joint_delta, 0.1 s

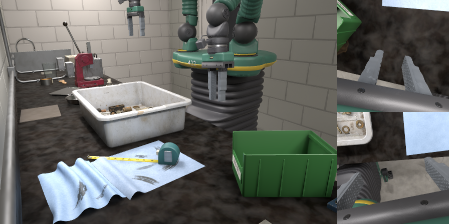R joints 29 -10 -5 115 -1 75 -34, 299 -361 393, 0 0 -100, 0 -100 0, 110. L joints 53 34 36 104 -33 45 -9, 474 403 195, 8 9 -99, -17 -98 -11, 36. Torso joints 751. Base. Camera 1120 968 420, -58 -75 -31, -78 62 -3

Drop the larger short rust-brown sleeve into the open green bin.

L442477503536512496566500 B500500500
